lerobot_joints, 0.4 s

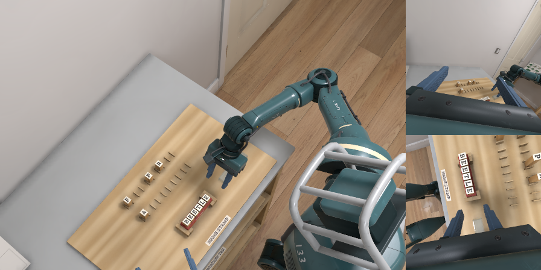R joints 48 60 -57 123 -103 75 -17, 388 -173 91, 11 37 -92, 95 -30 0, 46. L joints 8 24 16 139 -102 67 -13, 412 167 314, 64 -76 -7, -75 -65 10, 110. Torso joints 386. Base. Camera 224 457 1628, 15 -44 -89, -94 -34 1
{"right_j1.pos": 47.5, "right_j2.pos": 60.0, "right_j3.pos": -56.7, "right_j4.pos": 123.5, "right_j5.pos": -102.6, "right_j6.pos": 74.6, "right_j7.pos": -16.9, "right_grip.pos": 42, "left_j1.pos": 7.6, "left_j2.pos": 23.9, "left_j3.pos": 15.9, "left_j4.pos": 139.3, "left_j5.pos": -102.0, "left_j6.pos": 67.2, "left_j7.pos": -13.3, "left_grip.pos": 100, "t1.pos": 385.5, "forward.pos": 0.0, "left.pos": 0.0, "turn_left.pos": 0.0}

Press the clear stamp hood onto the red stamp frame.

{"right_j1.pos": 42.3, "right_j2.pos": 74.7, "right_j3.pos": -53.7, "right_j4.pos": 124.6, "right_j5.pos": -94.4, "right_j6.pos": 68.7, "right_j7.pos": -29.0, "right_grip.pos": 42, "left_j1.pos": 7.6, "left_j2.pos": 23.9, "left_j3.pos": 15.8, "left_j4.pos": 139.3, "left_j5.pos": -102.1, "left_j6.pos": 67.2, "left_j7.pos": -13.2, "left_grip.pos": 100, "t1.pos": 385.5, "forward.pos": -0.1, "left.pos": 0.0, "turn_left.pos": 0.0}
